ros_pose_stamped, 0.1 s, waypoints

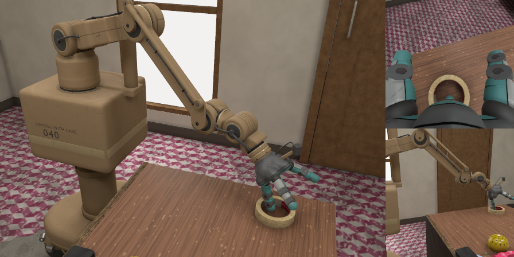R 302 824 87, 24 72 -65, 72 -58 -38, 133, tips 0 -80 120, 70 40 120, -70 40 120. Camera 1065 816 639, -84 -29 -46, -34 94 2
pose: {position: {x: 0.3015, y: 0.8235, z: 0.0866}, orientation: {x: -0.850, y: -0.322, z: -0.263, w: 0.324}}
gripper: {position: 0.1328}
thumb: {thumb_x: 0.0000, thumb_y: -0.0804, thumb_z: 0.1196}
index: {index_x: 0.0695, index_y: 0.0401, index_z: 0.1196}
middle: {middle_x: -0.0695, middle_y: 0.0401, middle_z: 0.1196}

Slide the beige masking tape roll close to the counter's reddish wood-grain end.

pose: {position: {x: 0.2971, y: 0.7992, z: 0.0843}, orientation: {x: -0.853, y: -0.318, z: -0.265, w: 0.318}}
